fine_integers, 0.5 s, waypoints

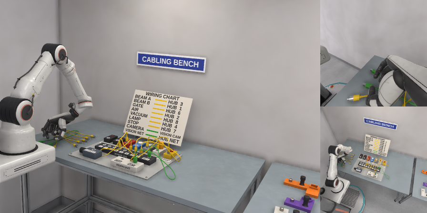R 419 195 32, -50 -10 -86, -21 98 1, 15, tips 24 41 154, 24 93 157, 9 61 106, -14 58 94, -30 56 85. Base. Camera -794 -1199 671, 85 47 -22, 50 -87 6
41876,19507,3230,2718,-25907,643,1523,2410,4054,15450,2423,9269,15668,854,6145,10558,-1411,5754,9372,-2999,5574,8450,0,0,0

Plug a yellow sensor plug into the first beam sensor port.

41769,19329,2674,2716,-25895,647,1213,2407,4195,15385,2449,8902,15607,851,6154,10465,-1414,5758,9281,-2955,5577,8446,-1,-6,-1
